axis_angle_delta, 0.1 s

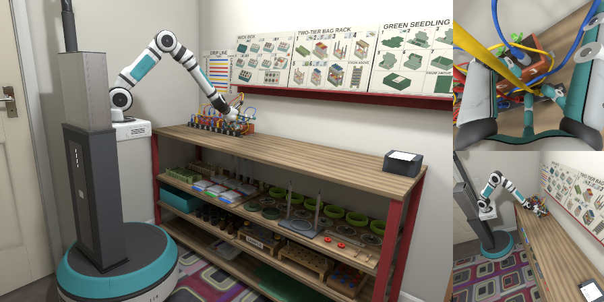R 738 -170 864, 82 9 -57, -57 -7 -82, 46, tips 0 -31 133, 113 -37 129, 18 25 132, -18 25 133, -113 -37 129. Base. Camera -622 -1312 1173, 71 65 -27, 68 -74 2

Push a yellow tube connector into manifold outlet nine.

position: 0.0 -0.1 0.5; rotation: 0.43 -0.87 -0.25 2.0; gripper: 3.6; thumb: 0.0 0.7 0.0; index: 0.0 0.0 0.0; middle: -0.3 -0.4 0.0; ring: 0.3 -0.4 0.0; little: 0.0 0.0 0.0
base: 0.0 0.0 0.0
